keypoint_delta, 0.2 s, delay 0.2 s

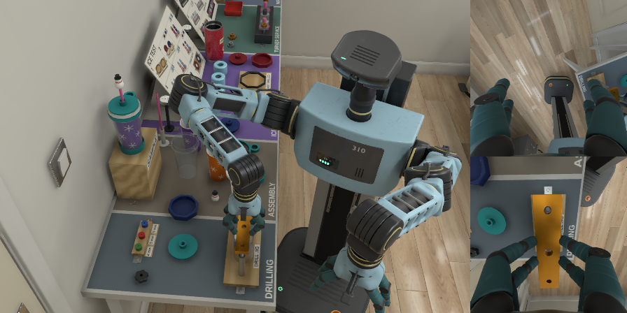R 28 1030 750, 0 100 0, 100 0 -8, 30, tips 18 -23 130, 19 22 130, -19 23 131, -19 -23 130. L 226 826 442, 0 100 0, -88 0 48, 112, tips 19 66 131, 19 -66 131, -19 -66 131, -19 66 131. Base. Camera 1192, 0 71 70, 100 0 0

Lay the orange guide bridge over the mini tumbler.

R500509501516501498486501500t501518494i499469486m499469486r499530487 L500500500 B500500500
